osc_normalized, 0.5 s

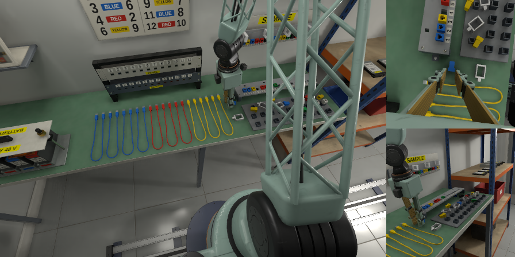R 621 -127 877, 0 -18 -98, -100 0 0, 31. Base. Camera 48 195 1579, 53 -12 -84, -22 -98 0

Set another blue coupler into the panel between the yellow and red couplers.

[0.004, 0.058, 0.263, -0.135, -0.004, 0.000, 0.65, 0.000, 0.000, 0.000]
